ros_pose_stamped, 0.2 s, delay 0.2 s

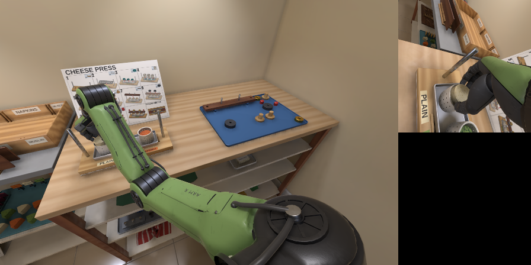R 669 -6 962, 9 -11 -99, 82 57 1, 39, tips 16 19 125, 24 72 126, 6 73 125, -10 41 60. Base. Head -38 41. Camera 117 -52 1352, 59 -46 -66, -61 -79 0
pose: {position: {x: 0.6693, y: -0.0057, z: 0.9620}, orientation: {x: 0.463, y: 0.884, z: -0.027, w: 0.066}}
gripper: {position: 0.0388}
thumb: {thumb_x: 0.0155, thumb_y: 0.0191, thumb_z: 0.1246}
index: {index_x: 0.0236, index_y: 0.0725, index_z: 0.1258}
middle: {middle_x: 0.0061, middle_y: 0.0733, middle_z: 0.1254}
ring: {ring_x: -0.0100, ring_y: 0.0412, ring_z: 0.0602}
base: {forward: 0.0000, left: 0.0000, turn_left: 0.000}
head: {pan: -0.661, tilt: 0.721}

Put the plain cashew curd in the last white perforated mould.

pose: {position: {x: 0.6692, y: -0.0058, z: 0.9621}, orientation: {x: 0.463, y: 0.884, z: -0.027, w: 0.066}}
gripper: {position: 0.0477}
thumb: {thumb_x: 0.0155, thumb_y: 0.0142, thumb_z: 0.1246}
index: {index_x: 0.0238, index_y: 0.0787, index_z: 0.1259}
middle: {middle_x: 0.0061, middle_y: 0.0785, middle_z: 0.1255}
ring: {ring_x: -0.0100, ring_y: 0.0412, ring_z: 0.0601}
head: {pan: -0.658, tilt: 0.722}
